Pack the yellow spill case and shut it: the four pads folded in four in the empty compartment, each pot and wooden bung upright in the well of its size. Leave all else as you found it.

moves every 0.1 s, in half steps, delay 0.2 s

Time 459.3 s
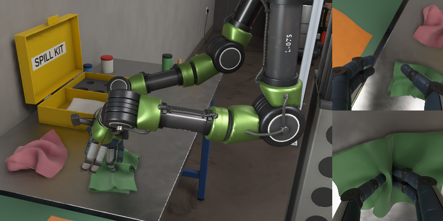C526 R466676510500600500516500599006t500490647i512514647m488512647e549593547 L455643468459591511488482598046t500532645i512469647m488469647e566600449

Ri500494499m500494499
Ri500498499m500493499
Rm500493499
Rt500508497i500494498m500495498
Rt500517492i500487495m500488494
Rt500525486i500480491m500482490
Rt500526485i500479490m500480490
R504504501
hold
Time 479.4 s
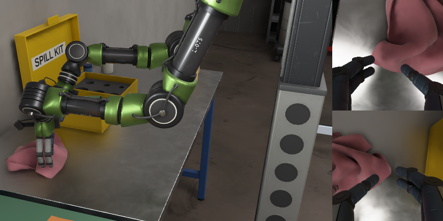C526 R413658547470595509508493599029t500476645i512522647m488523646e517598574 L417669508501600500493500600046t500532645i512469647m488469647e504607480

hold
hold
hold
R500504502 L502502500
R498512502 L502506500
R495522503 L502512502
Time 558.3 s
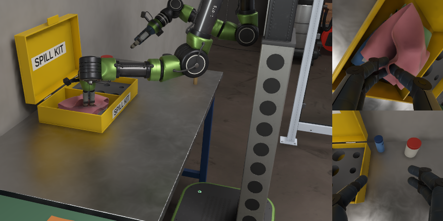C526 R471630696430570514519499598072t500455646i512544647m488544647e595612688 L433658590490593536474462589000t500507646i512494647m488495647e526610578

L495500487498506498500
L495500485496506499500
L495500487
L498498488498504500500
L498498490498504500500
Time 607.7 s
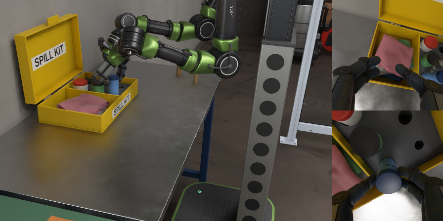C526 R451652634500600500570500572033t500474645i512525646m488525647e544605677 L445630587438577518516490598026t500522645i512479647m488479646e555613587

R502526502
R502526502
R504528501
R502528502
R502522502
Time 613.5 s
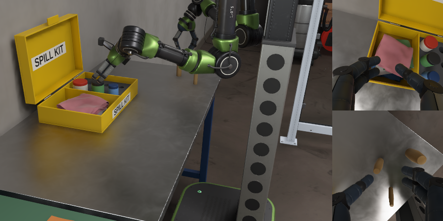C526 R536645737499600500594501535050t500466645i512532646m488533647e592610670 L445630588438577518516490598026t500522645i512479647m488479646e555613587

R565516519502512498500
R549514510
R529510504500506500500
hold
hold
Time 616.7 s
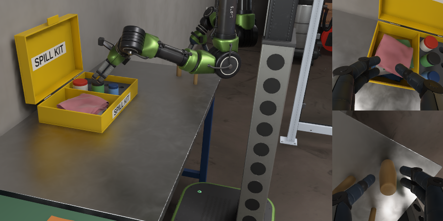C526 R547663744501600500596499528040t500471646i512528647m488528646e587609666 L445630588438577518516490598026t500522645i512479647m488479646e555613587

Rt500505500i500494500m500496500
Rt500505500i500494500m500496500
Rt500505500i500494500m500496500
Rt500500499i500499500m500496501
Rm500496500
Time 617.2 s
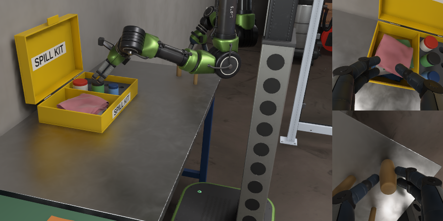C526 R547663744501600500596499528027t500477646i512521647m488522646e587609666 L445630588438577518516490598026t500522645i512479647m488479646e555613587

Rt500502499i500497499m500500499
R500496500t500509498i500493498m500497499
R500490500t500514497i500490497m500494498
R500478500i500489497m500492498
R498466500i500489496
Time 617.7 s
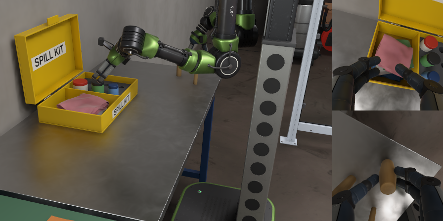C526 R547662744501600500596499528024t500479645i512520647m488520647e587609666 L445630588438577518516490598026t500522645i512479647m488479646e555613587

R491454504500496500500i500488496m500491497
R477444509500492500500
R461442516500486500500t500511496
R442444524500484500500
R426450530500482500500
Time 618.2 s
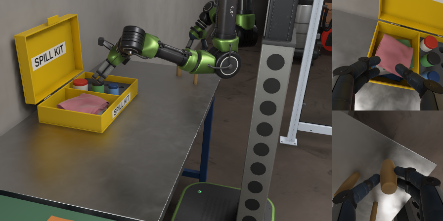C526 R543653745501600500595499532023t500479645i512520647m488519646e587610670 L445630588438577518516490598026t500522645i512479647m488479646e555613587

R417458532500480502500
R407466525498476502500
R396472511498472502500
R387476489498468500500
R386480464500468500500i500488496
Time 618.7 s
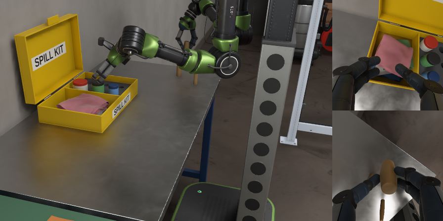C526 R526645751501600500589499546023t500480645i512520647m488520646e582613687 L445630588438577518516490598026t500522645i512479647m488479646e555613587

R388484444500468502500t500513495i500487495m500490496
R394486430500470502500t500514495i500485495m500489496
R398490421498472502500
R401492416498474502500i500486495
R402494414498476502500
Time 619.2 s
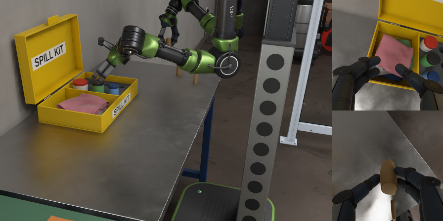C526 R504642742501600501577499563022t500480645i512519647m488519646e575613696 L445630588438577518516490598026t500522645i512479647m488479646e555613587

R404494412498474502500
R406496411498474500500
R406498409498476502500
R408498409500478502500
R411500406500480502500
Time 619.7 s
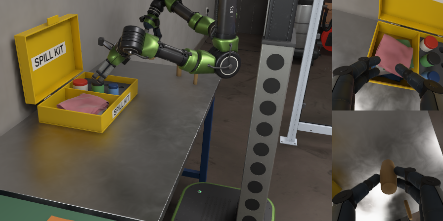C526 R481641723501600500563499578022t500480645i512519647m488519646e565611699 L445630588438577518516490598026t500522645i512479647m488479646e555613587

R413500404498480502500
R416500401498482502500
R418498399498482502500
R418498399498482500500
R418498399498482500500
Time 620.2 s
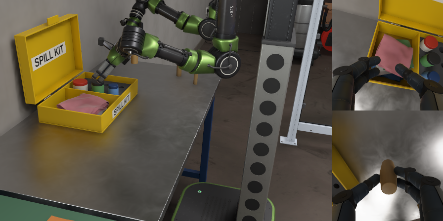C526 R463641703501600501551499586022t500480645i512519647m488519646e552609698 L445630588438577518516490598026t500522645i512479647m488479646e555613587

R418498401498484500500
R416498401500484502500
R415498403500482502500
R416498409500484502500
R420500421498486502500
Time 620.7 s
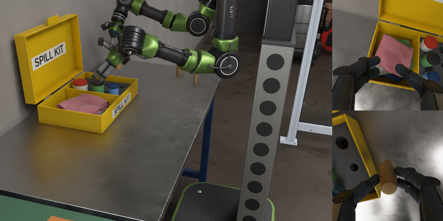C526 R445642682501600501540499592022t500480645i512519647m488519646e536602694 L445630588438577518516490598026t500522645i512479647m488479646e556613587

R427504431498490502500
R431508443498492502500
R438516456
R449522470498496502500
R460528484
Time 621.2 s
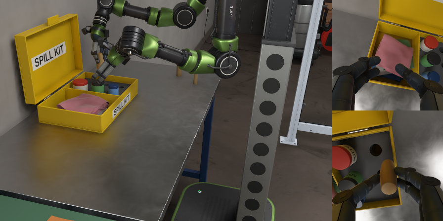C526 R430643669501600500533499594022t500480645i512519647m488519646e520592688 L445630588438577518516490598026t500522645i512479647m488479646e556613587

R473532495
R482530502
R491526504
R495518503500500500500
hold
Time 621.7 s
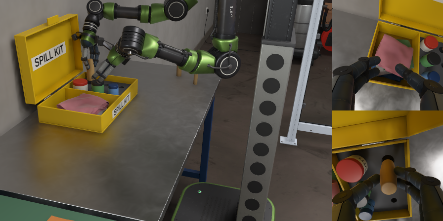C526 R422649666501600500532500595022t500480645i512519647m488519646e514586688 L445630588438577518516490598026t500522645i512479647m488479646e556613587

hold
hold
hold
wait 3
R503498504
R503502504
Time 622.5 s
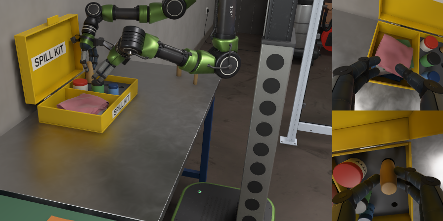C526 R421651666501600500532500595022t500480645i512519647m488519646e513585687 L445630588438577518516490598026t500522645i512479647m488479646e556613587

R503506504
R502508502
R502510502
R502514502
R502520502
R502526502
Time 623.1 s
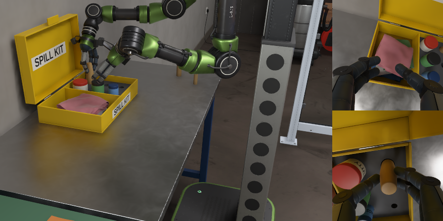C526 R421653666501600500532500595022t500480645i512519647m488519646e512584688 L445630588438577518516490598026t500522645i512479647m488479646e556613587

R502526502
R502528502
R504526501
R504522499
R504516499
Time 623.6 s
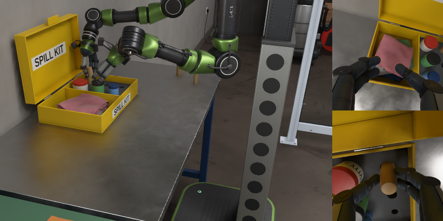C526 R421659666501600500532500595022t500480645i512519647m488519646e511583688 L445630588438577518516490598026t500522645i512479647m488479646e556613587

hold
R502502502
hold
hold
hold
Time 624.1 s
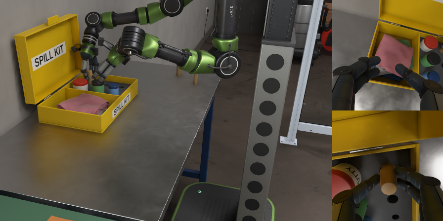C526 R421661666501600500532500595022t500480645i512519647m488519646e510582687 L445630587438577518516490598026t500522645i512479647m488479646e556613587

Rt500507498i500493498m500494498
Rt500500501i500499500m500499500
Rt500499500i500502500m500502500
Rt500498500i500503500m500503500
Rt500497499i500504500m500504500
Rt500495500i500506500m500505500
Ri500504500
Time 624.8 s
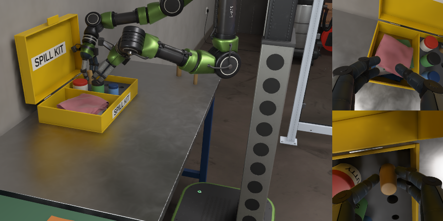C526 R421662666501600500532500595028t500477646i512522647m488522646e510582688 L445630588438577518516490598026t500522645i512479647m488479646e556613587

hold
Rt500499500
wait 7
R504496501
hold
hold
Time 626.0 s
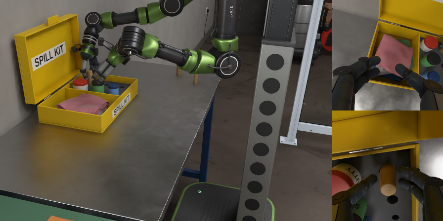C526 R421661666501600500532500595036t500473646i512526647m488526646e510582688 L445630588438577518516490598026t500522645i512479647m488479646e556613587

hold
R502490502
R502482502
R502470502
R504460499
R508450498
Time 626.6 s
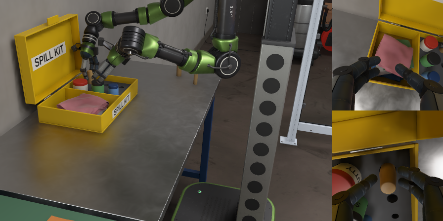C526 R421660666501600500532500595036t500473646i512526647m488526646e511583688 L445630588438577518516490598026t500522645i512479647m488479646e556613587

R514444499
R531444500
R553448501500504500500
R576460513500506500500
R596472527500508500500
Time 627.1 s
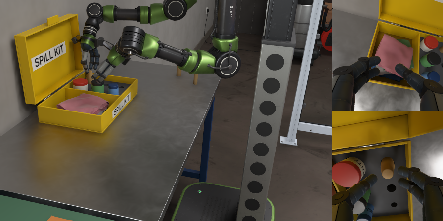C526 R425649666500600500532500595036t500473646i512526647m488526646e517589688 L445630587438577518516490598026t500522645i512479647m488479646e556613587

R609486545500512500500
R616494558500516498500
R619498569500520498500
R616498578500522498500
R614498585502524498500
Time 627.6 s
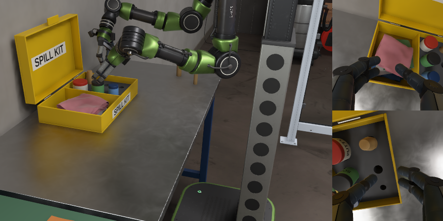C526 R444645673500600500540500592036t500473646i512526647m488526646e539604691 L445630588438577518516490598026t500522645i512479647m488479646e556613587

R612500589502524498500
R611500591502522500500
R609500594500522500500
R609498594500522500500
R609498592500524498500
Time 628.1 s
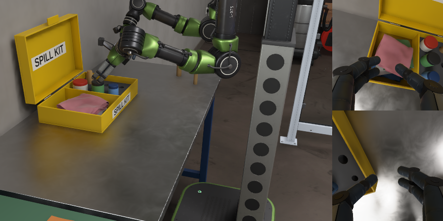C526 R467645691500600500554500584036t500473646i512526647m488526646e562611694 L445630588438577518516490598026t500522645i512479647m488479646e555613587

R610500589502524498500
R612500585502524498500
R608500580502522500500
R604502570502522500500
R603504564502520498500
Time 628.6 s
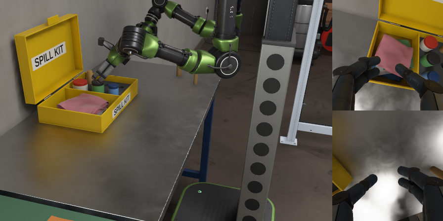C526 R492645711500600500569500573036t500473646i512526647m488526646e580613691 L445630588438577518516490598026t500522645i512479647m488479646e555613587

R602506560502520498500
R602510558502520498500
R601514555502522500500
R589522545502518500500
R574528534502514500500
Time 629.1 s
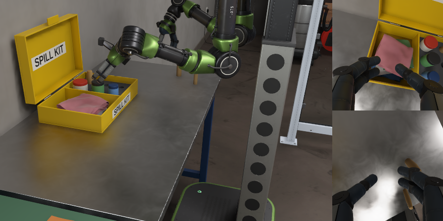C526 R511646723500600500578500563036t500473646i512526647m488526646e591612682 L445630588438577518516490598026t500522645i512479647m488479646e555613587

R552530522
R531528514
R518520507
R509510502500500498500
R504504501
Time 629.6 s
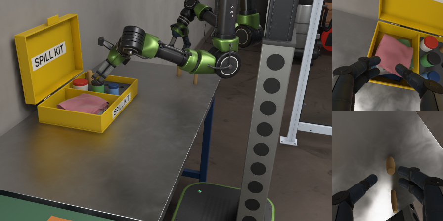C526 R523651728500600500582500557036t500473646i512526647m488526646e594610675 L445630588438577518516490598026t500522645i512479647m488479646e555613587

hold
hold
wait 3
R500500498
hold
hold
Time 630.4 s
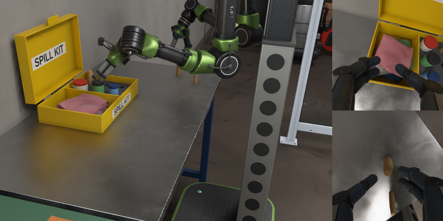C526 R523652728501600500582499557036t500473646i512526647m488526646e594610675 L445630588438577518516490598026t500522645i512479647m488479646e555613587

hold
R502506502t500501500i500498499
R502516502500500502500t500504499i500496499m500498500
R502528502500502502500t500502500i500498500
R502536500t500504499i500496500m500497500
R502540500t500500501i500501500m500499500
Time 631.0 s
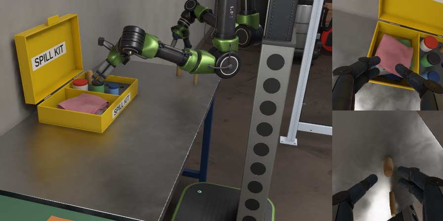C526 R523654729500600500582500557033t500475645i512524646m488525646e594610675 L445630588438577518516490598026t500522645i512479647m488479646e555613587

R502542500t500499500i500501500
R502538500
R502530500t500499500
hold
hold
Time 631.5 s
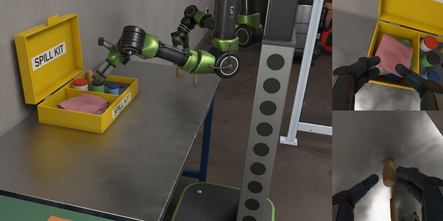C526 R523663729500600500583500556032t500475645i512524647m488524646e595610674 L445630588438577518516490598026t500522645i512479647m488479646e555613587

R502502500
hold
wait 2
Rt500505500i500495500m500496500
hold
Rt500505500i500495500m500496500
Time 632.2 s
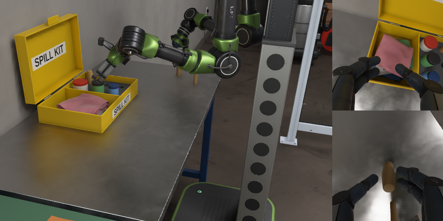C526 R523664729500600500583500556031t500475646i512523647m488523646e595610674 L445630588438577518516490598026t500522645i512479647m488479646e555613587

Rt500505500i500495500m500496500
Rt500505500i500495500m500496500
Rt500505500i500495500m500496500
Rt500501500i500499500m500496500
Rt500501499i500499499m500500501
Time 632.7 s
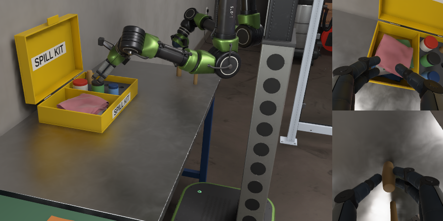C526 R523664729500600500583500556018t500482646i512517647m488518646e595610674 L445630588438577518516490598026t500522645i512479647m488479646e555613587

Rt500506498i500495498m500497499
Rt500512496i500491497m500494498
Rt500512496i500490497m500492497
Rm500492497
Ri500490497
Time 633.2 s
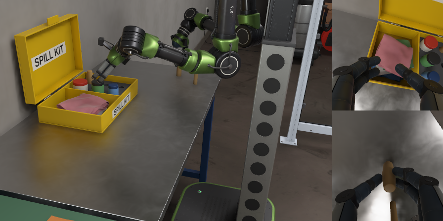C526 R523664729500600500583500556015t500484645i512516647m488517647e595610674 L445630588438577518516490598026t500522645i512479647m488479646e555613587

hold
Rm500492497
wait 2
R502492500
R502482500
R500470500
R496460501
R487446497500496502500
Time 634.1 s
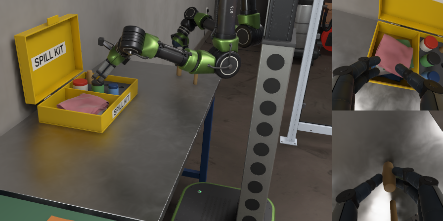C526 R523661729500600500583500556015t500484645i512516647m488516646e595610674 L445630588438577518516490598026t500522645i512479647m488479646e555613587

R476440491500494500500
R456438476500492500500
R439444464500492500500
R429454451500490500500
R424460446498490500500
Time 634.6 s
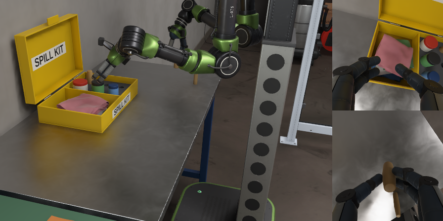C526 R517650726500600501581500559015t500484645i512516647m488516646e593611679 L445630588438577518516490598026t500522645i512479647m488479646e555613587

R420470441498490500500t500512495i500489496m500490496
R416474438498490502500
R408480431498488502500
R401484425500486502500
R397486419498484500500
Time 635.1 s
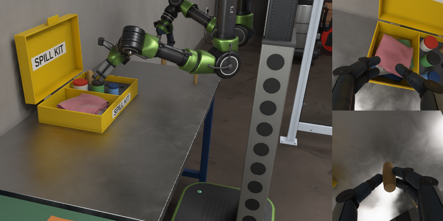C526 R499644714500600501576500565015t500484645i512516647m488516646e586613688 L445630588438577518516490598026t500522645i512479647m488479646e555613587

R397488417498484500500
R397488417498484502500
R397490415498484502500
R399490415500486502500
R400492412500486502500
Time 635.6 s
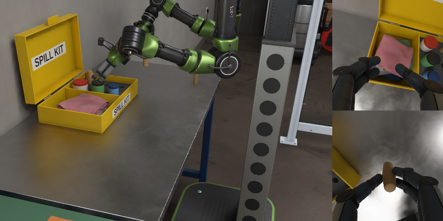C526 R477642697500600500568500573015t500484645i512516647m488516646e570612693 L445630588438577518516490598026t500522645i512479647m488479646e555613587

R400494411498486502500
R404494410498484502500
R413496416498486500500
R423500422498490500500
R432506428498492502500
